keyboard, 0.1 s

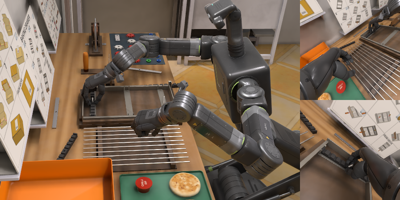R -194 942 1436, -12 99 0, -98 -12 -14, 12, tips 15 33 124, 24 60 125, 6 59 125, -10 43 56, -22 42 51. L 33 823 1086, 3 94 33, 97 6 -24, 24, tips 15 -27 124, 24 -66 125, 6 -66 125, -10 -40 66, -21 -39 59. Base. Camera 1803, 3 54 84, 100 -5 0

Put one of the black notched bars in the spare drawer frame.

R> x12 L> a5 r2 w9 k2 x1
